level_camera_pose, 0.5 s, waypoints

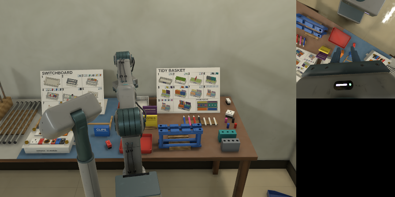R -120 713 1092, 0 100 0, -84 1 -55, 32. Base. Camera 1064, -1 54 84, 100 2 0
R470678523500600500416501445032 B500500500

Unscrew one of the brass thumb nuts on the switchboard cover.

R470678523500600500416500445032 B597504551
